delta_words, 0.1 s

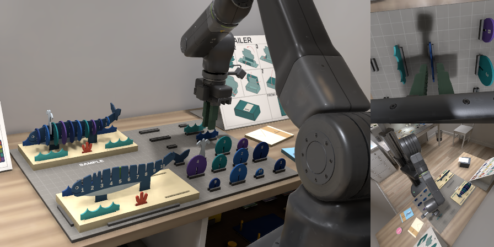R 105 427 1157, 0 100 0, 57 0 -82, 14. Base. Camera 487, 3 35 94, 100 -9 0

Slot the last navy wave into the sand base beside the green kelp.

R left 1 down 12 B500500500
